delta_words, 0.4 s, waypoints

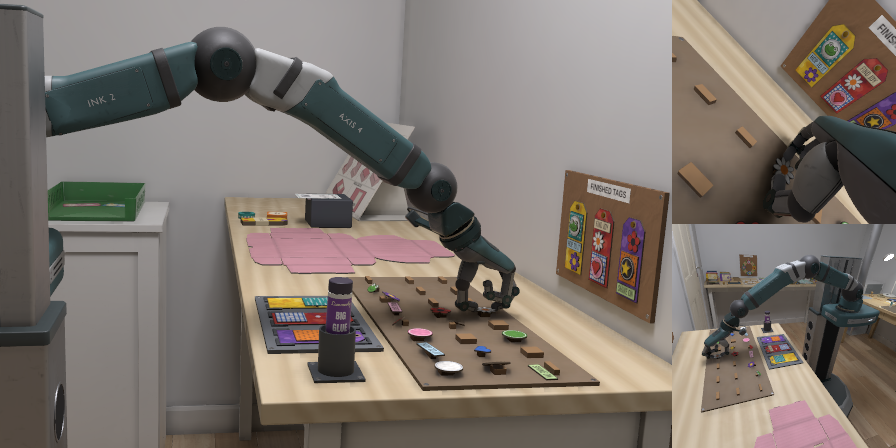R 253 340 1171, 0 100 1, 96 0 27, 13, tips 18 27 106, 18 66 108, 6 44 67. Base. Camera 343, 1 17 99, 100 -4 0

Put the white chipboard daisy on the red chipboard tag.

R left 15 up 25 near 5 cw 1 close 3t500501499i501496499m500500500 B500500500
